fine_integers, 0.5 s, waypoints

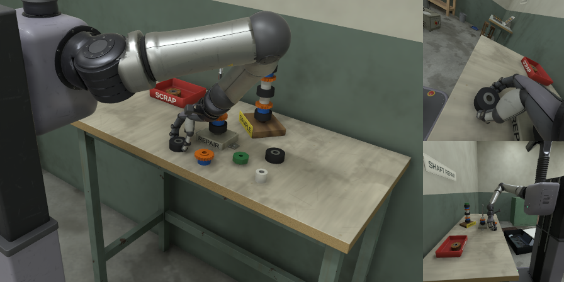R 355 -79 816, -31 13 -94, 38 93 0, 44, tips 13 10 105, 20 67 106, 6 66 106, -8 34 55. Base. Camera -429 -761 1396, 70 52 -48, 61 -79 4
35499,-7902,81573,-5372,-27494,-921,4442,1273,951,10491,1973,6663,10584,578,6642,10599,-828,3369,5501,0,0,0

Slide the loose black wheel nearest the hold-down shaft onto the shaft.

36140,-8208,87496,-5513,-27426,-977,2861,1378,2053,10392,1976,6294,10437,556,6129,10382,-828,3370,5166,-17,4,-1
